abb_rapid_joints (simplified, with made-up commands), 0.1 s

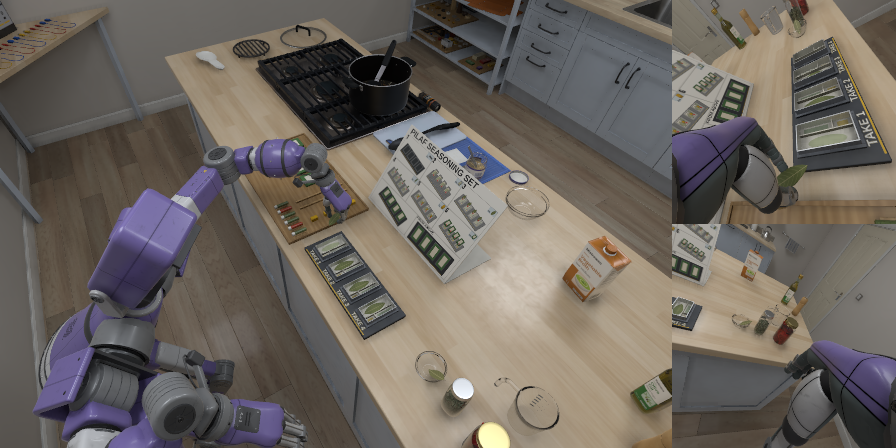R joints 155 73 -77 122 -85 99 -131, 414 -270 1171, 0 0 -100, 100 0 0, 96, tips 15 -12 123, 21 106 124, 4 106 125, -13 107 122. L joints 121 75 -79 86 98 -73 -24, 527 413 976, -10 12 -99, -82 56 15, 10, tips 15 -30 124, 15 -66 125, 6 -44 69, -10 -41 61. Torso joints 367. Base. Camera 539 -464 1953, 0 66 -75, 100 0 0
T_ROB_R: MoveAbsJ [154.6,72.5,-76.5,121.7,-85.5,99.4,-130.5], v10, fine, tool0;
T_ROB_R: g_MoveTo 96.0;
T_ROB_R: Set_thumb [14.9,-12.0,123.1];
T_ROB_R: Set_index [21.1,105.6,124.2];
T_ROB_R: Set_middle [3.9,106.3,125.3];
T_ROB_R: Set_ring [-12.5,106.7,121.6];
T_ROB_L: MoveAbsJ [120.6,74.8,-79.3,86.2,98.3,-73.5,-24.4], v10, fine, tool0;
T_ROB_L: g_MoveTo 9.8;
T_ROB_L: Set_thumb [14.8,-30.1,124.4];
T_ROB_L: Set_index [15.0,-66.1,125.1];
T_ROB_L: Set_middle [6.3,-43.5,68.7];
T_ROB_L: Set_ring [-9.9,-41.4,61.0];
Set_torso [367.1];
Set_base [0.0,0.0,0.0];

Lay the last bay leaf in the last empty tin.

T_ROB_L: MoveAbsJ [119.9,72.4,-78.4,86.9,101.1,-76.3,-29.9], v200, fine, tool0;
T_ROB_L: g_MoveTo 0.0;
T_ROB_L: Set_thumb [15.2,-34.5,122.8];
T_ROB_L: Set_index [15.3,-62.1,124.4];
T_ROB_L: Set_middle [6.2,-43.5,68.6];
T_ROB_L: Set_ring [-9.9,-41.5,61.0];
Set_base [-0.1,0.0,0.0];
